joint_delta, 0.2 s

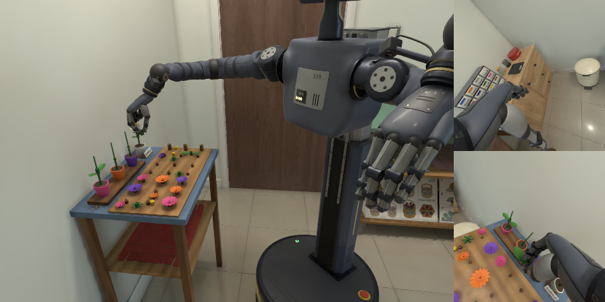R joints 53 76 -49 103 63 -68 49, 546 -432 208, 0 14 -99, 94 -34 -4, 4, tips 15 38 124, 23 57 125, 6 57 125, -10 43 56, -22 42 51. L joints 17 74 24 118 78 -100 20, 423 440 360, 0 0 -100, -100 0 0, 96, tips 15 12 123, 21 -106 124, 4 -106 125, -13 -107 122, -28 -104 102. Torso joints 675. Base. Camera 803 624 588, -46 -78 -43, -85 53 -5

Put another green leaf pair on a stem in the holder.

R562387494388392420510496t500509497i499495498m500496498r500499500l500500500 L500499501500500500500500 B500500500
